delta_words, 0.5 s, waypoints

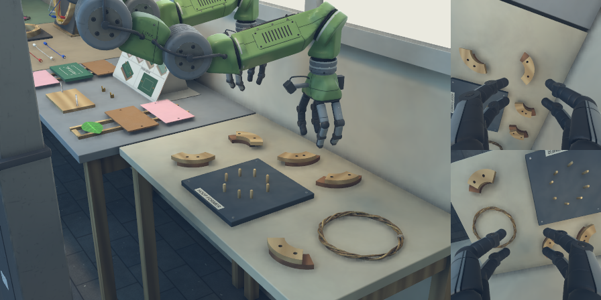R 206 518 1199, -1 100 -1, -34 1 94, 61, tips 18 -40 147, 18 37 147, -18 37 147, -18 -37 147. L 52 521 1603, 0 100 0, 68 0 74, 60, tips 18 39 147, 18 -37 147, -18 -37 147, -18 36 147. Base. Camera 721, -1 42 91, 100 2 0

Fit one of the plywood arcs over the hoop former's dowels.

R right 85 down 3 away 135 cw 8 tipright 1 close 6t500504500i500499500m500499500r500501500 L right 2 away 8 ccw 5 close 5t500497500i500501500m500501500r500499500 B500500500
